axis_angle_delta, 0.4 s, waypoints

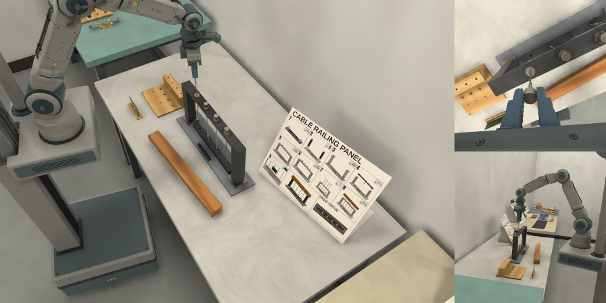R 574 9 336, 0 0 -100, -15 -99 -1, 16. Base. Camera 350 -1079 1220, 19 60 -77, 95 -31 0

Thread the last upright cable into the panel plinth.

position: 0.0 0.0 -5.3; rotation: -0.13 -0.94 0.31 0.1; gripper: 0.7
base: 0.0 0.0 0.0
